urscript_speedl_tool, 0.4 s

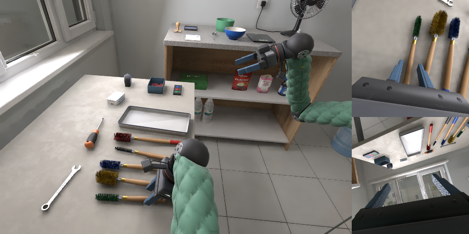R 265 281 737, -88 45 13, -18 -5 -98, 110. L -55 540 335, -53 85 1, 2 0 100, 37. Camera 577, 3 59 81, 100 -4 0

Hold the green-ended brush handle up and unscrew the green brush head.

speedl(in_tool([0.000, 0.000, 0.000, 0.00, 0.00, 0.00]), a=5) # right
rq_move(0) # right
speedl(in_tool([-0.021, 0.000, 0.030, 0.00, 0.00, 0.00]), a=5) # left
rq_move(169) # left
